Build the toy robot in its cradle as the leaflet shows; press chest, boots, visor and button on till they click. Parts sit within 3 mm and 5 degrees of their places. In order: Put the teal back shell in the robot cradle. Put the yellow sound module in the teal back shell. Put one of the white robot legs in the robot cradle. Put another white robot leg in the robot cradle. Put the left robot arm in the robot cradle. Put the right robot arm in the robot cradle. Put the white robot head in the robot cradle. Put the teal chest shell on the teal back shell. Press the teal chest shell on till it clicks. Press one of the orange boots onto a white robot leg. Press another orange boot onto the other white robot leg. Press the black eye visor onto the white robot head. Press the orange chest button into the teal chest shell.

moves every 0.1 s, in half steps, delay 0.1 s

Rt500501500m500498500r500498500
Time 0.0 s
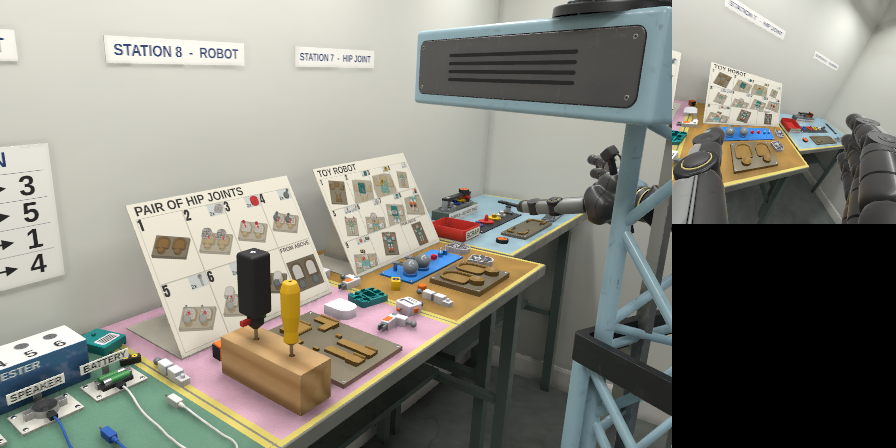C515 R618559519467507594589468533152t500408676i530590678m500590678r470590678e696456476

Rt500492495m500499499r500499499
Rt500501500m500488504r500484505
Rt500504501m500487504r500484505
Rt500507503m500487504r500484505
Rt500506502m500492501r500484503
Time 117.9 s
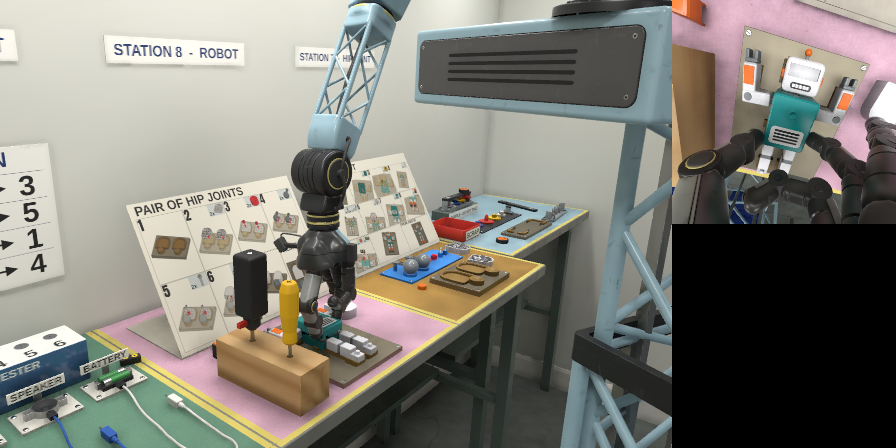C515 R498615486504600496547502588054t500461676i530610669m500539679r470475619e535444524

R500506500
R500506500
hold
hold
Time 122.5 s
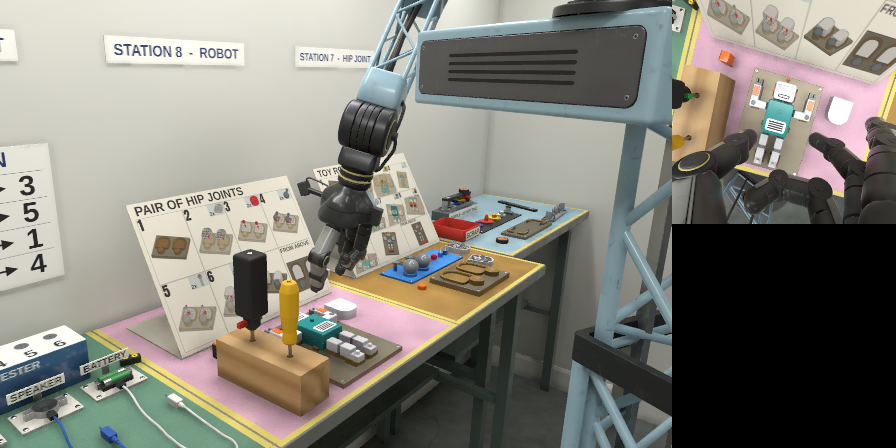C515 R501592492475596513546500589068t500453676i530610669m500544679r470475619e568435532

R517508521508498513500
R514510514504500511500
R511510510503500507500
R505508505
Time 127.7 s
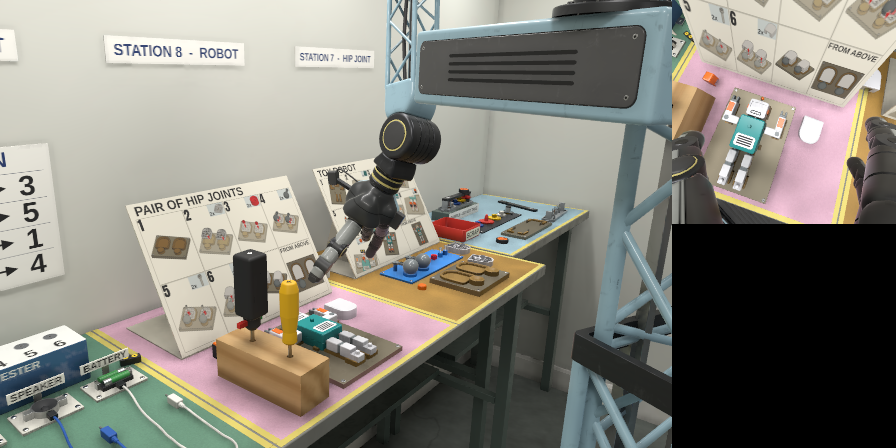C515 R504591510452585522539499592152t500388663i530610669m500626655r470602669e548421523

R502506581511488536500r500506498e634564562
R502512583511488538500r500506498e635574556
R500516581511488538500r500506498
R501518575509490536500r500506497
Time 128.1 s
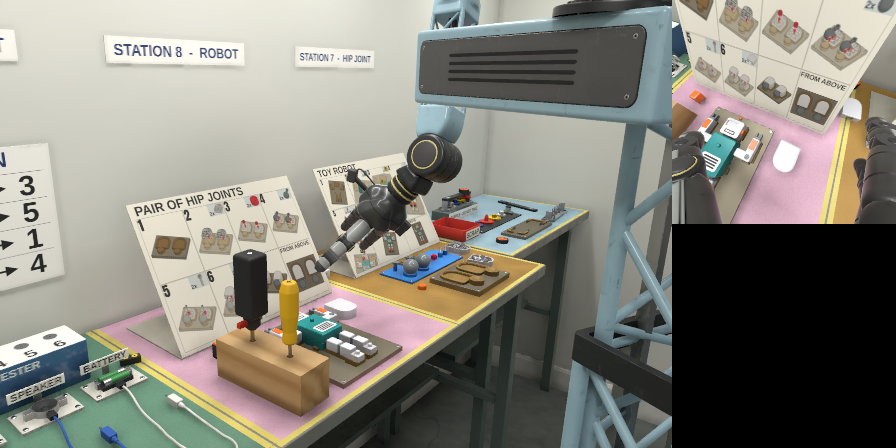C515 R503593527430568523531499595152t500388663i530610669m500626655r470610666e574435533

R502522569507490531500r500506496
R501526563506492527500r500507496
R500528555507494523500
R502530543505496519500r500505497
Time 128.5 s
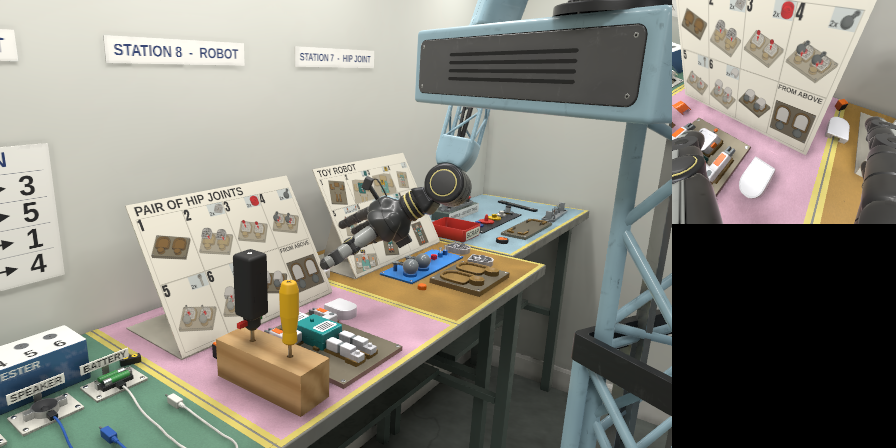C515 R504598541418553521525500597152t500388663i530610669m500626655r470619661e591451537

R501530533502496512500r500506496
R499524520r500506495
R499518510r500505496
R499510504
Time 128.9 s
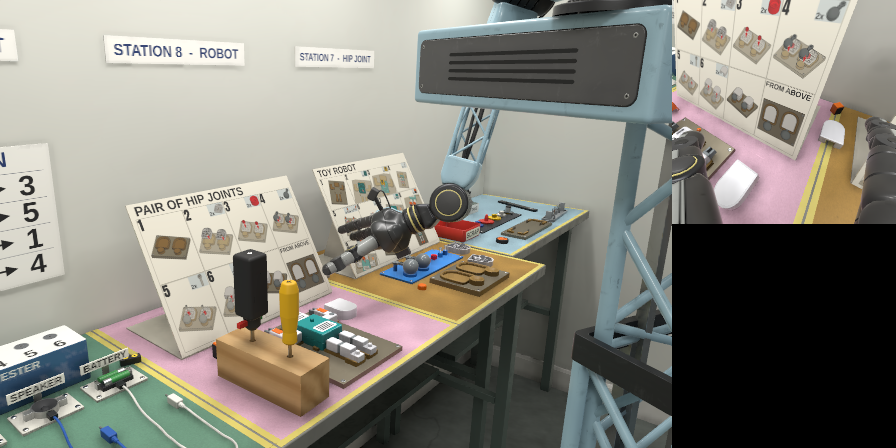C515 R504603546414548520523500597152t500388663i530610669m500626655r470625656e594459538

hold
hold
hold
R498498498499498504500
R499498496497494508500
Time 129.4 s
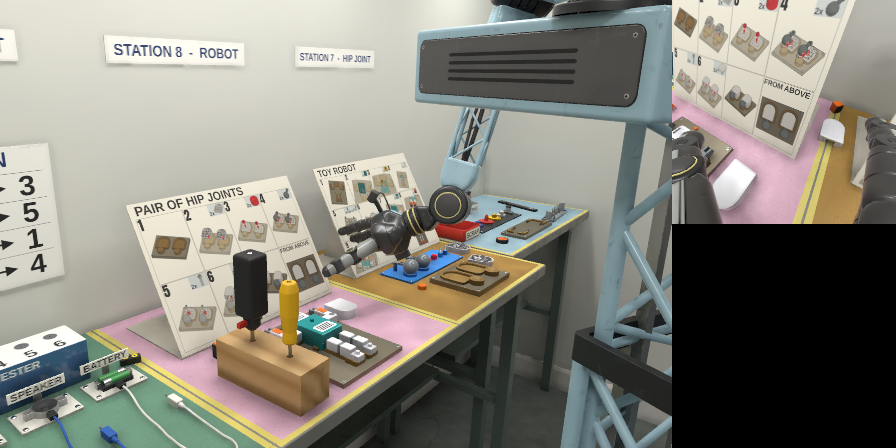C515 R504603546414548520523500597152t500388663i530610669m500626655r470626655e594460538

R497496493494490511500
R493492493494488515500
R491490493489484519500
R489490494487480522500
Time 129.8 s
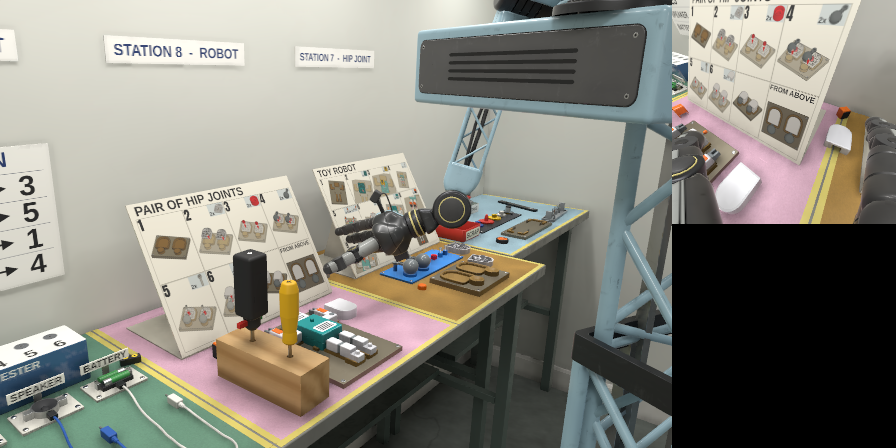C515 R502602544409540512515506599152t500388663i530610669m500626655r470626655e596464538

R484490500487478522500
R481494503485480522500
R478496509485482518500
R474498512487486516500
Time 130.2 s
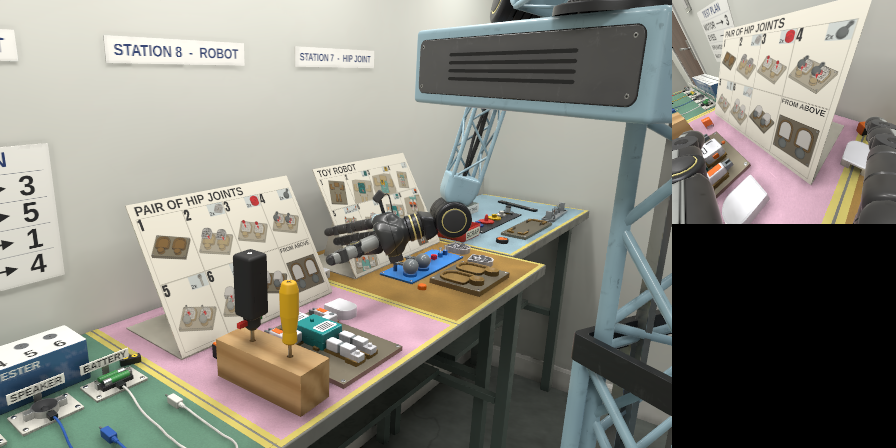C515 R499600544404526494498518598152t500388663i530610669m500626655r470626655e592472538

R466502523490488515500
R463510529490490513500
R468516528493494509500
R477522521495498505500
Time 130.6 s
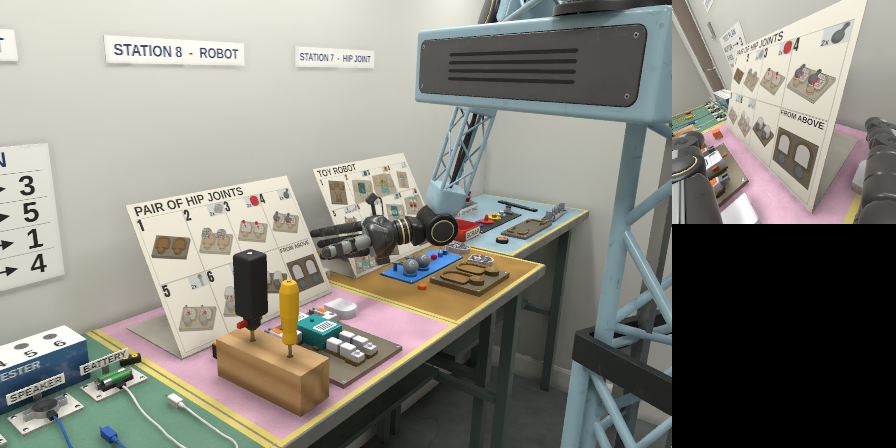C515 R492601549403515483487525596152t500388663i530610669m500626655r470626655e585482537

R486522512497500504500
R495518505500500502500
hold
R500502500
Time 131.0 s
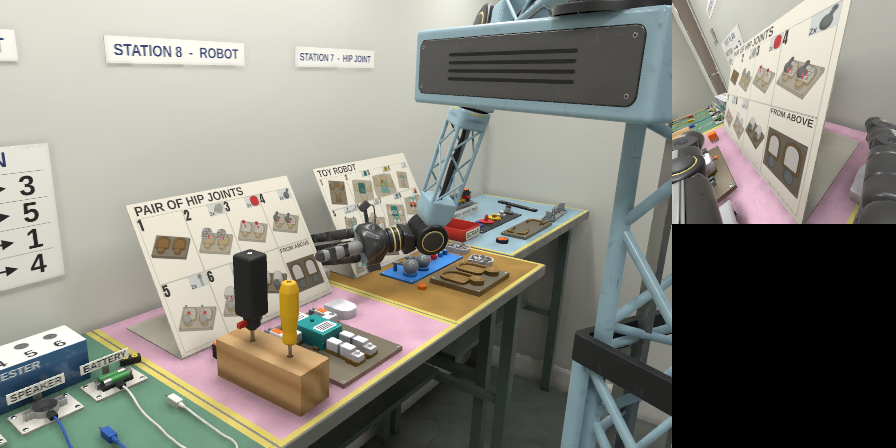C515 R489605551403513481485526595152t500388663i530610669m500626655r470626655e583487536

R500500500
hold
hold
R500500500
R500504500
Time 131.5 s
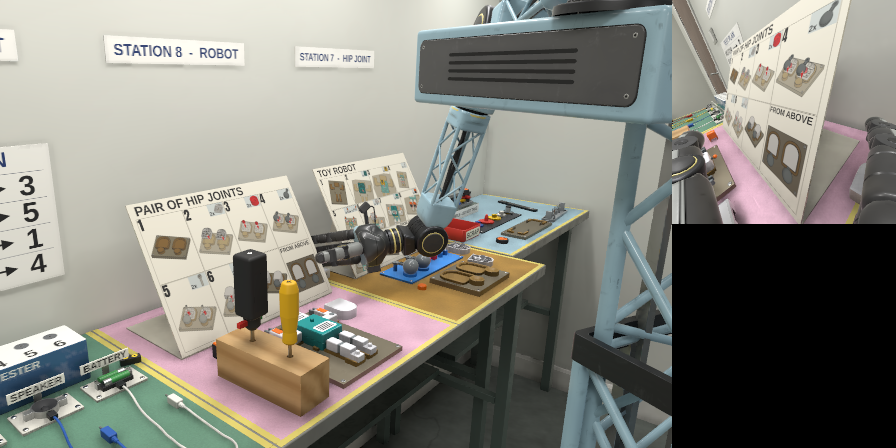C515 R489605551403513482486526596152t500388663i530610669m500626655r470626655e583487536

R500506500
R500506500
R500504500
R500504500
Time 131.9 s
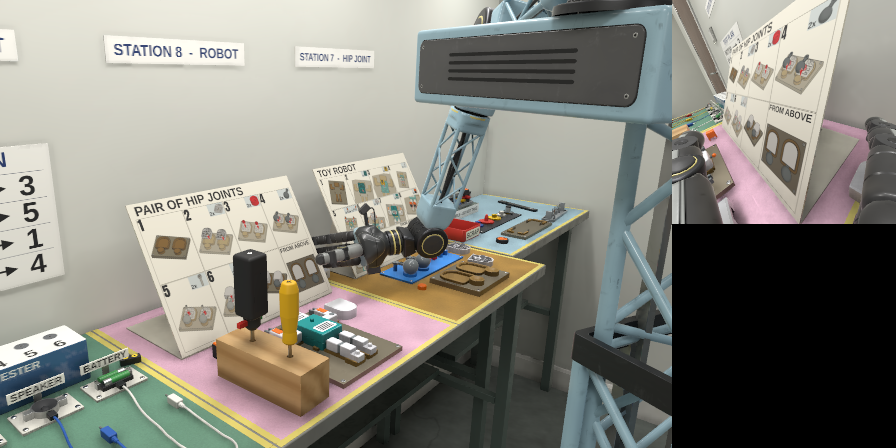C515 R489606551403513482486526596152t500388663i530610669m500626655r470626655e583489536

R500504500
R500506498r500502498
R500500500r500505495
R500498500
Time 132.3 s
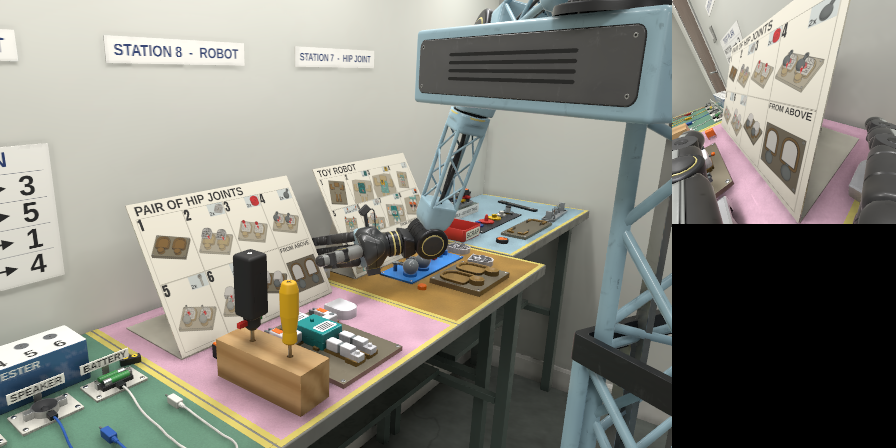C515 R489606551403513482486525596152t500388663i530610669m500626655r470627655e583489535

hold
hold
hold
hold
R497500495
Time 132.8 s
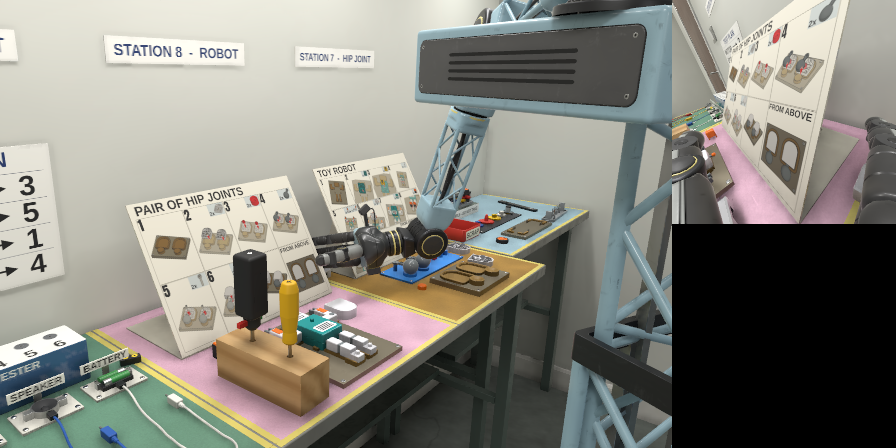C515 R489606551403513482486525596152t500388663i530610669m500626655r470630652e583489535

R493500491
R492500489r500501499
R492500489
R492500489
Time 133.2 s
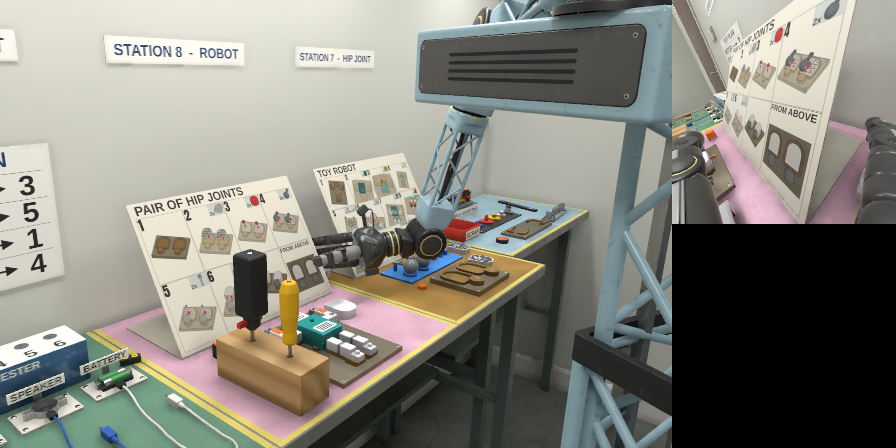C515 R488606549402513482486525596152t500388663i530610669m500626655r470632650e582488536

R492500489
R492500489r500499501
R491500491r500497503
R495500493r500496505
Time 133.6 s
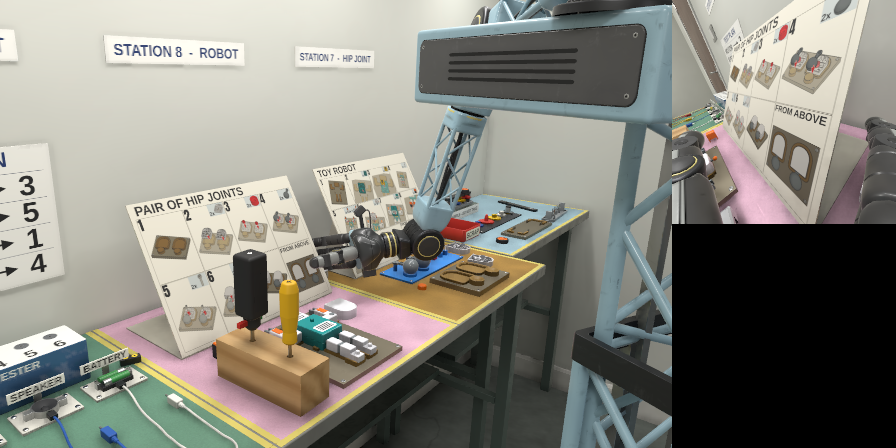C515 R486606547403513482486525596152t500388663i530610669m500626655r470631651e581488536

Rr500493507
R500500500r500491508
Rr500496504
Rr500505496
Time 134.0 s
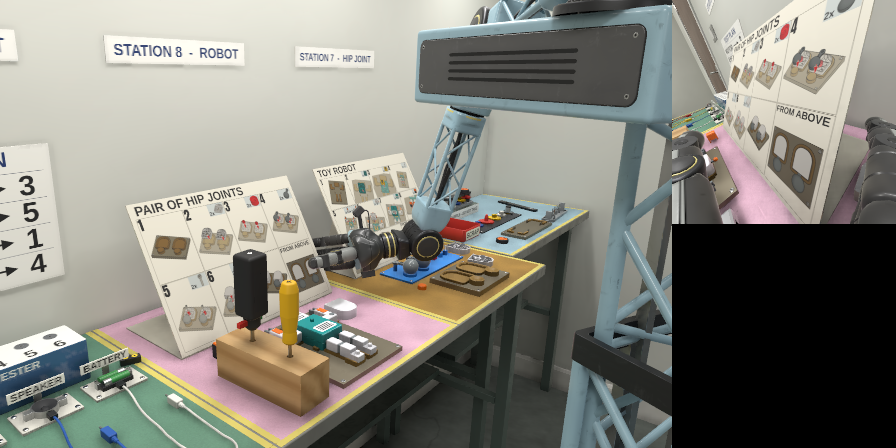C515 R486606547403513482486526596152t500388663i530610669m500626655r470620661e581488535

Rr500505496
R500502500r500505495
R500504500r500505495
R498504498r500504496
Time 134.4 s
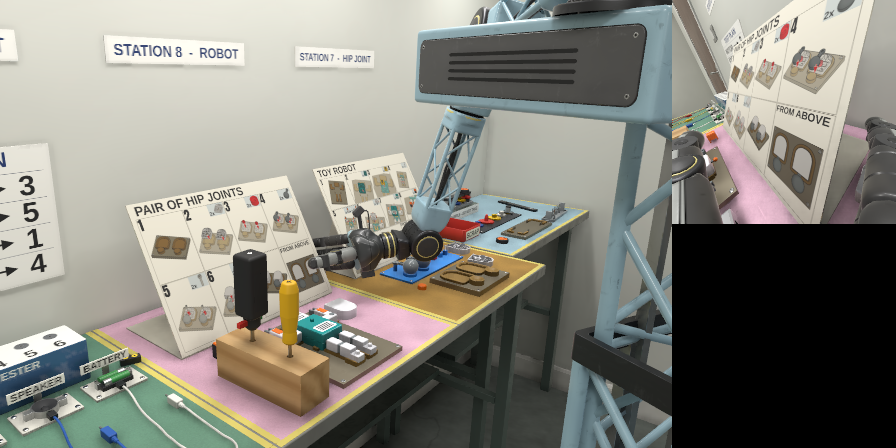C515 R486606547403513482486525596152t500388663i530610669m500626655r470625656e581488535

R497504495r500503497
R497502493r500502497
R497502493
R497502493r500500499
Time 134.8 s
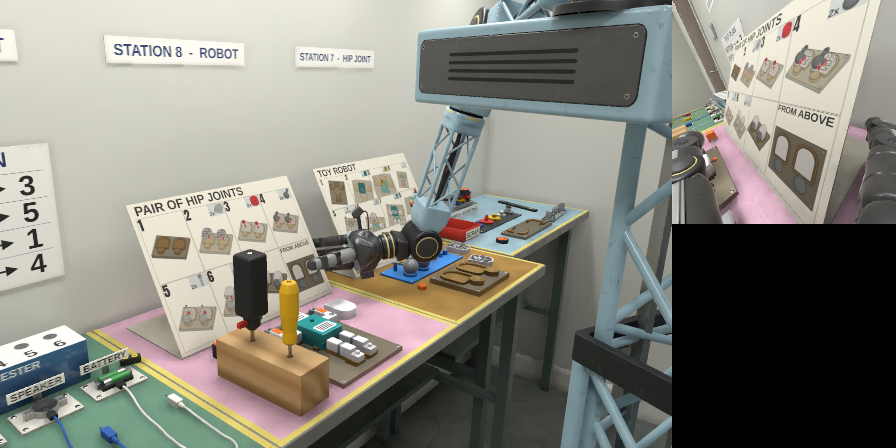C515 R485607546402513482486524596152t500388663i530610669m500626655r470627654e581488535

R499500496r500501500
R498492500r500497504
R499480504496498499500r500495505
R494470515r500496504
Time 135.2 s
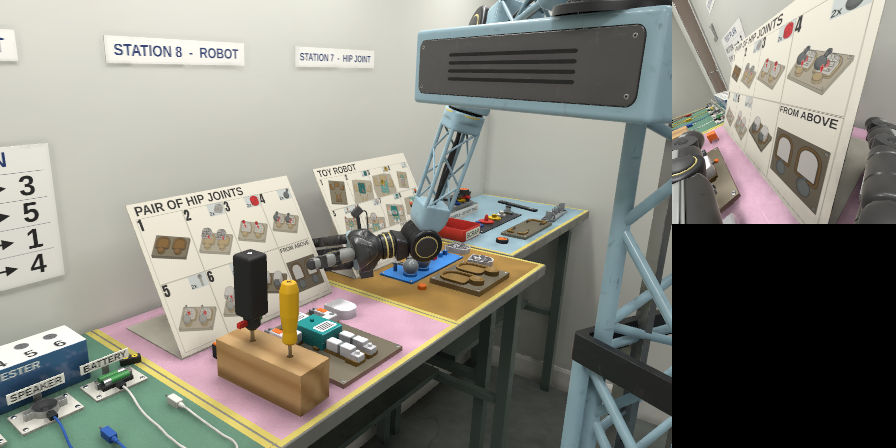C515 R485605546403513482485526596152t500388663i530610669m500626655r470624658e580487536

R486468528498500500500r500502499
R472480536498504500500
R463492543500506500500r500505496e486506498
R457500542500506500500r500504496e484516496
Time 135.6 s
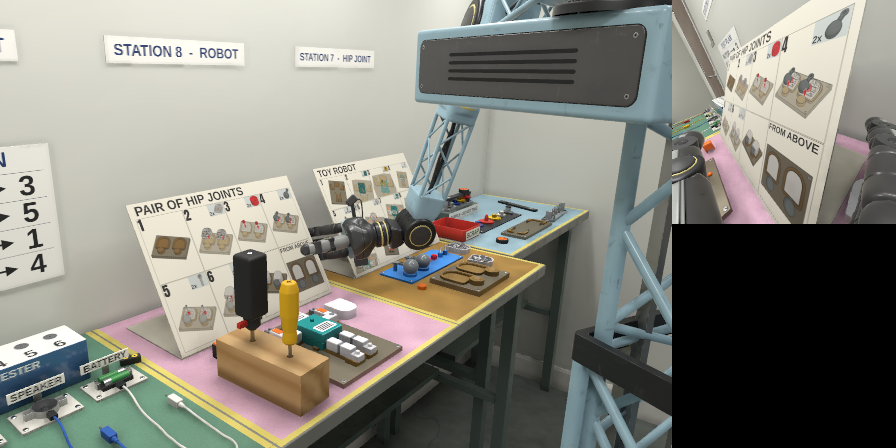C515 R480600553402513483487527596152t500388663i530610669m500626655r470624657e578484536

R458504540500506500500r500502498e479520495
R464506535e479520495
R474506528e482518495
R481502521e486512496
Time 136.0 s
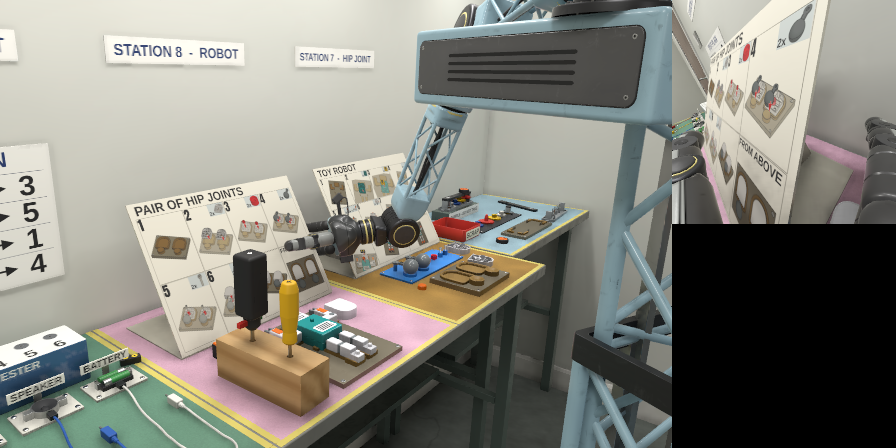C515 R472601561402513485489527596152t500388663i530610669m500626655r470627655e573488535

R486502514e492508497
R493502507
hold
R502500500500502500500
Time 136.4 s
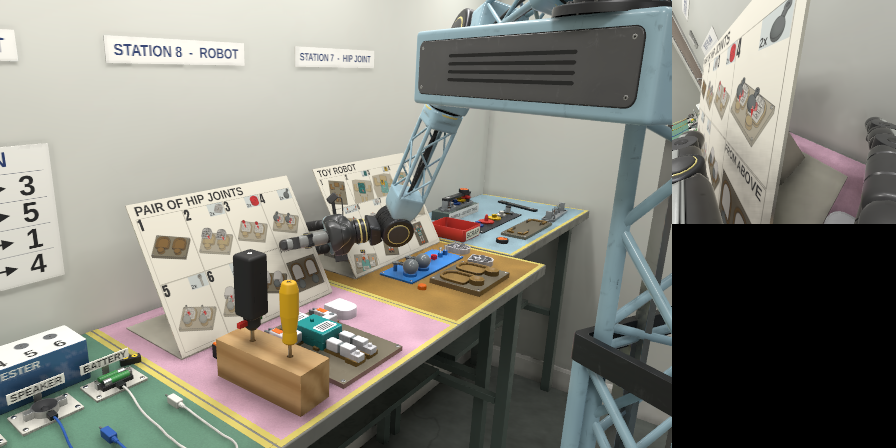C515 R470602563402513485489527596152t500388663i530610669m500626655r470627655e572490534

hold
R500500500
R496500501
R493500505
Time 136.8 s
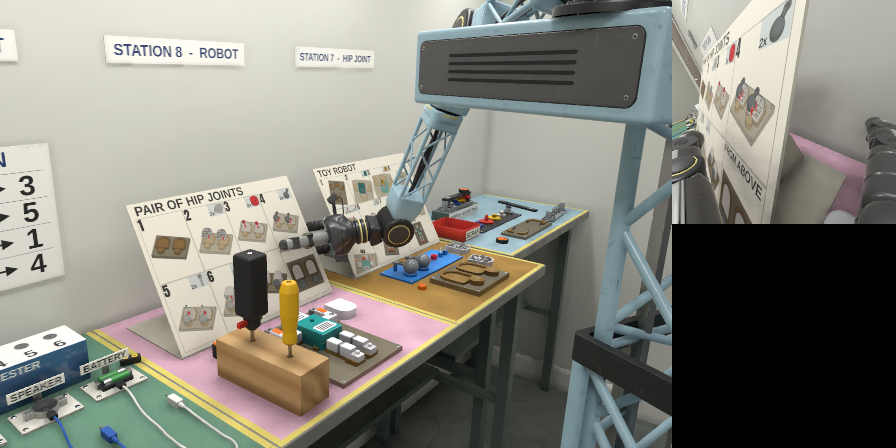C515 R470602563402513486490527596152t500388663i530610669m500626655r470627655e572490534

R493502507
R493502507502500500500
R493502507
R493500507
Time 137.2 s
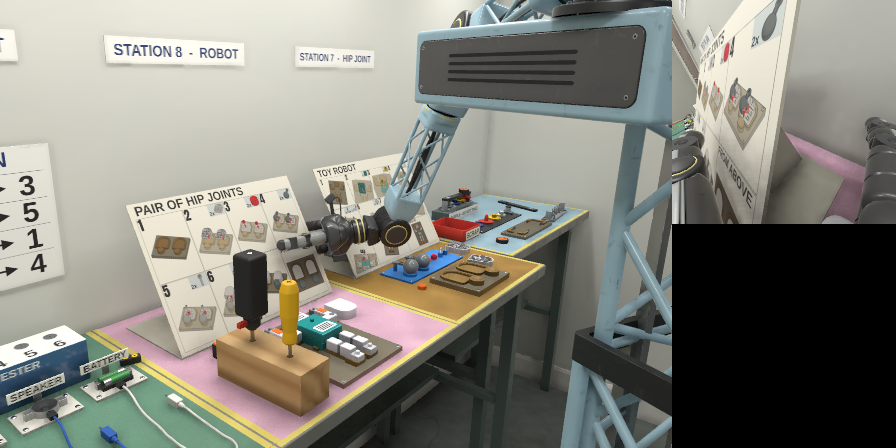C515 R468602565402513486490526596152t500388663i530610669m500626655r470627655e571491534

R493502505
R493504505500502498500
R495506503
R500508502
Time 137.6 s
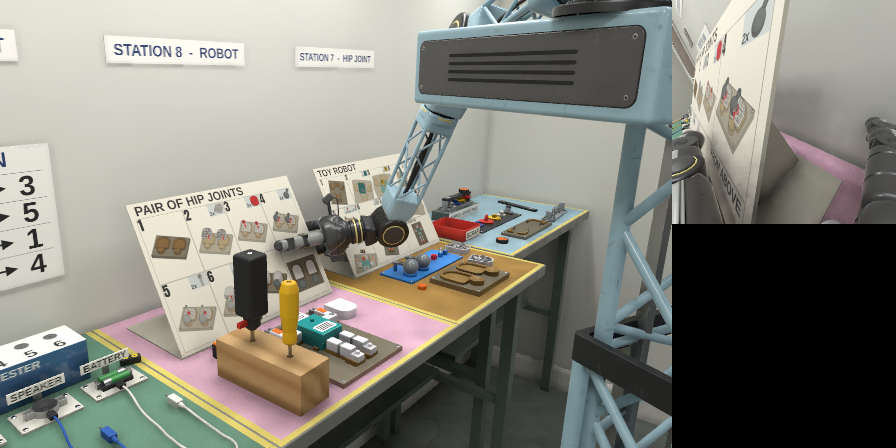C515 R467603566402514487491526596152t500388663i530610669m500626655r470627655e570492534

R500510500
R500510500
R500508498
R500498500
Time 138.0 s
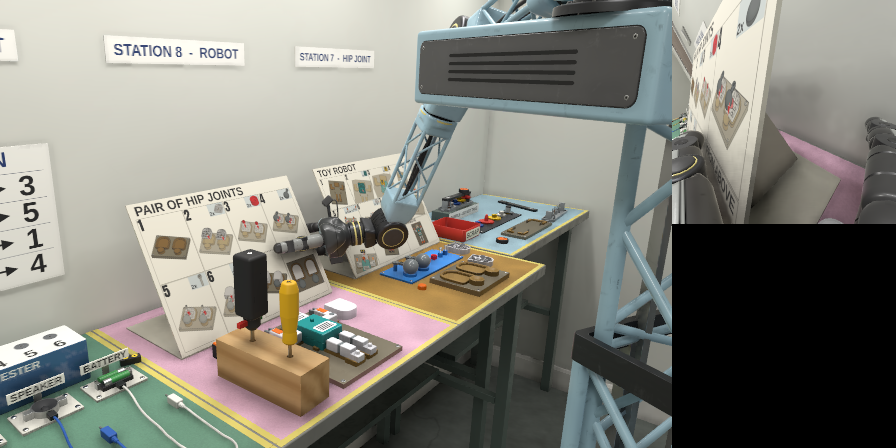C515 R467605566402514487491525596152t500388663i530610669m500626655r470626655e569493533

hold
Rr500501499
Rr500500499
hold
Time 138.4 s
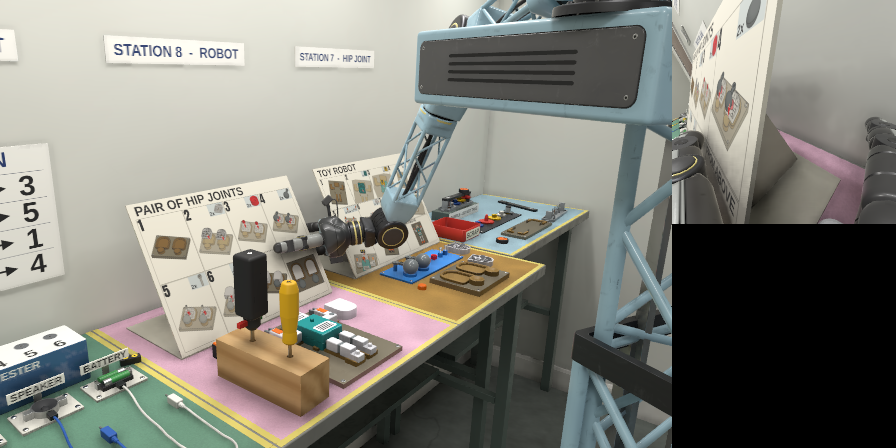C515 R467604566402514487491526596152t500388663i530610669m500626655r470626655e569493533

hold
R500502498r500501500
Rr500496505
R500502498
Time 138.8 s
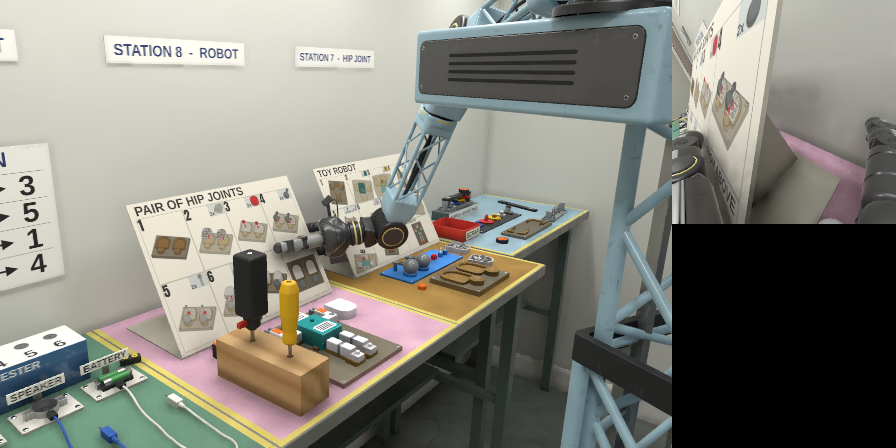C515 R467604566402514487491526596152t500388663i530610669m500626655r470626655e569493533

hold
Rr500499501
Rr500503497
Rr500505495
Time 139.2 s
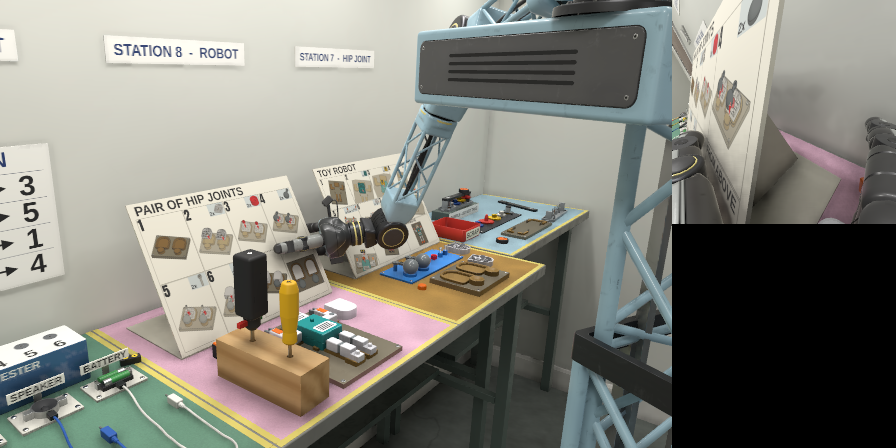C515 R467604566402514487491525596152t500388663i530610669m500626655r470623658e569493533

R500502500r500505495
R502502500498500502500
R504502501
R506502501r500505495
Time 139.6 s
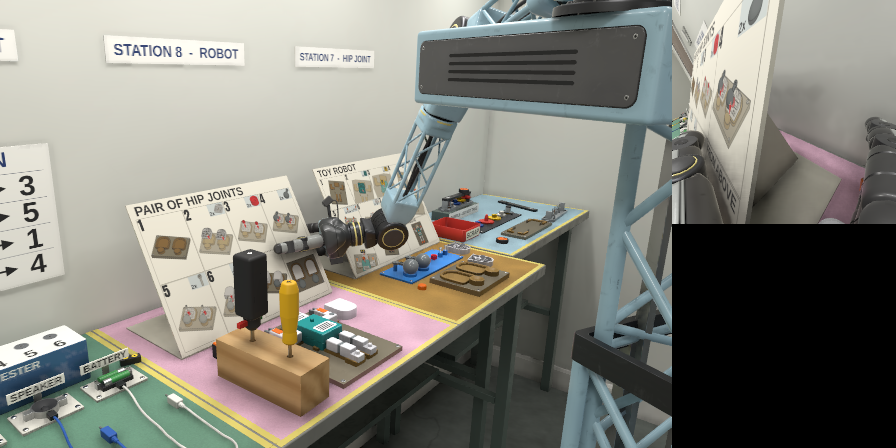C515 R467604566402513487491525596152t500388663i530610669m500626655r470624658e569493533

R508502499498504500500
R510500498
R513500496498506500500
R514502498498506500500r500505495
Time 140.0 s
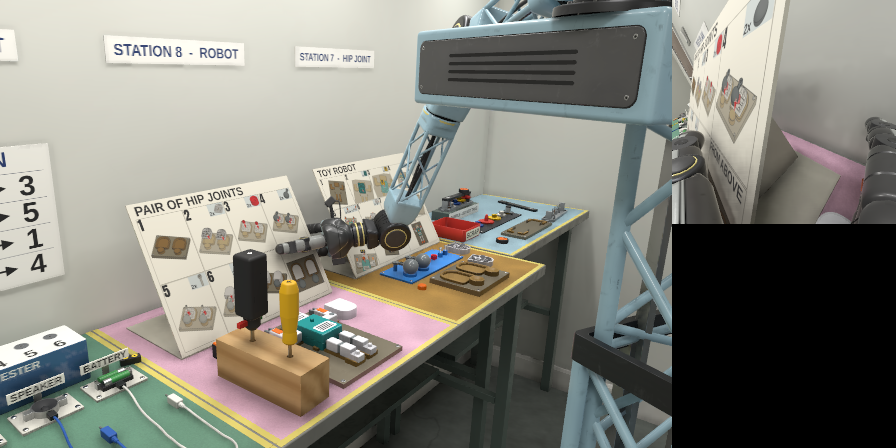C515 R469604565401513489493525597152t500388663i530610669m500626655r470625656e571492534

R517500496498506500500r500505495
R519500497498506500500
R521500497r500505495
R521500497496504499500
